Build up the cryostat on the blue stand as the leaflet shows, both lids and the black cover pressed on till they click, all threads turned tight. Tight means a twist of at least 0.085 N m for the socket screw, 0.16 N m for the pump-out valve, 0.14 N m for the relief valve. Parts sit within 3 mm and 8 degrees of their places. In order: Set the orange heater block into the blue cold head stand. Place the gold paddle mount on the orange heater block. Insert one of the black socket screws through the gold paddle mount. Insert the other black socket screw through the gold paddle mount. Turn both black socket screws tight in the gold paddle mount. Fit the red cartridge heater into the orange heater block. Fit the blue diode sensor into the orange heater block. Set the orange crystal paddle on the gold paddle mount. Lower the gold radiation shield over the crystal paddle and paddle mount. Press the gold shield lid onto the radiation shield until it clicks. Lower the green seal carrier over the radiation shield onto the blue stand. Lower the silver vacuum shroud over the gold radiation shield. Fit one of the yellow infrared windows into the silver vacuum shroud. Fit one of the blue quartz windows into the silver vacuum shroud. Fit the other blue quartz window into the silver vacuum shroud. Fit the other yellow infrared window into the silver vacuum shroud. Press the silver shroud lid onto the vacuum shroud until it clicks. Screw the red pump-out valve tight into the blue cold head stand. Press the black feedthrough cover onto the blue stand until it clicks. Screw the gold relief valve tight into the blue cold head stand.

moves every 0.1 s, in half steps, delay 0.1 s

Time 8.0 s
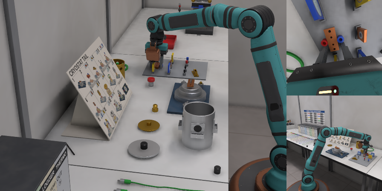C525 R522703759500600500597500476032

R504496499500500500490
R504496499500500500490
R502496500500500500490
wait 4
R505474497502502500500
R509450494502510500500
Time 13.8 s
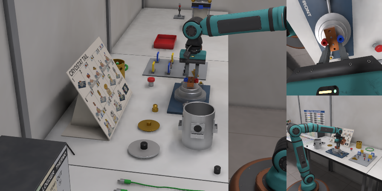C525 R558683675500600500402500519028

R502498500
hold
hold
R502500500500500500510
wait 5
R502478500
R502458502
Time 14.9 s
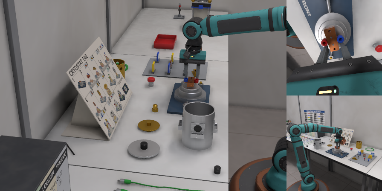C525 R558683675500600500402500519038

R507452515
R510462533500496500500
R516488562500492500500
R521510590500490500493
R524522614500486500500
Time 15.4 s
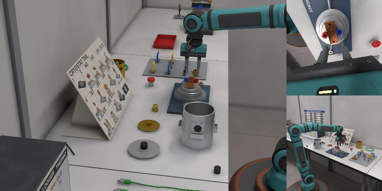C525 R559677680500600500401500517038

R528524627502486500500
R528520633502484500500
R531520635502484500500
R531518636500482500500
R531518636502482500500
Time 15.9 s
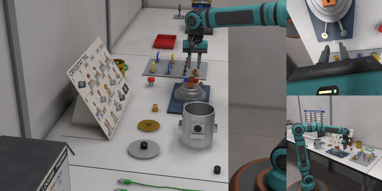C525 R564681705500600500400500507031

R530512633502482500500
R528510628502484500500
R525512608502486500500
R519520583502490500500
R513534549
